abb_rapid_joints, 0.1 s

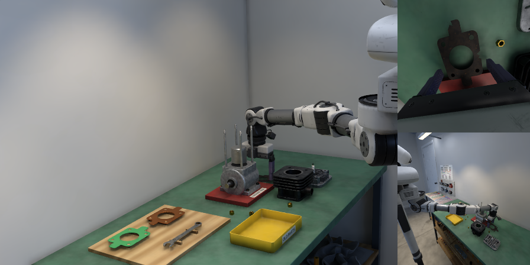R joints 55 88 -100 37 -83 82 73, 804 -420 34, 1 0 -100, -100 1 -1, 101. Torso joints 665. Base. Camera -60 1241 680, 54 -80 -25, -84 -55 -6
MoveAbsJ [55.0,87.6,-100.3,37.0,-83.2,81.5,72.6], vmax, fine, tool0;
g_MoveTo 101.5;
Set_torso [664.9];
Set_base [0.0,0.0,0.0];

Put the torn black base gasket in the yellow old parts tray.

MoveAbsJ [54.8,86.7,-100.5,36.5,-83.4,80.6,72.4], vmax, fine, tool0;
